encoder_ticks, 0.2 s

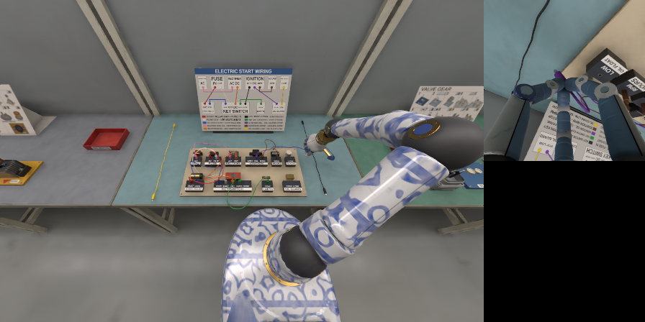R joints 61 41 44 109 -42 26 -86, 542 -193 112, 35 2 -94, -6 100 -1, 2, tips 0 -9 147, 8 4 144, -8 3 145. Torso joints 576. Base. Head 0 55. Camera 12 151 770, 57 0 -82, 0 -100 0
2739,2518,2552,3291,1569,2340,1067,2,0,-9,147,8,4,144,-8,3,145,576,0,0,2048,2048,2674

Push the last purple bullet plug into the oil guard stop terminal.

2886,2549,2676,3336,1694,2415,1023,0,0,-6,147,-3,1,138,4,0,138,577,0,0,2048,2048,2674
